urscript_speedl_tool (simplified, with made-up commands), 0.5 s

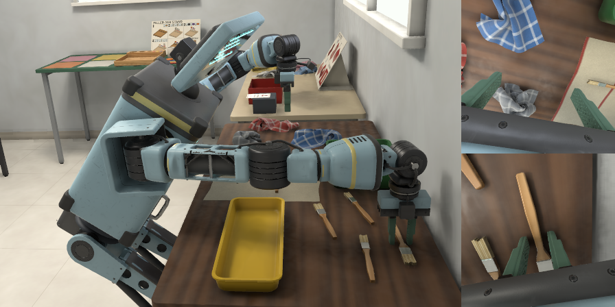R 374 633 1029, 0 100 1, 100 0 -10, 30. L 178 465 1700, 0 100 0, -12 0 -99, 110. Base. Camera 645, -2 35 93, 100 6 0

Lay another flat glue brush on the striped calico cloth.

right: speedl(in_tool([0.001, 0.000, -0.002, 0.00, 0.00, 0.00]), a=5)
right: rq_move(229)
left: speedl(in_tool([0.000, 0.000, 0.000, 0.00, 0.00, 0.00]), a=5)
left: rq_move(0)
set_base([0.000, 0.000, 0.000])
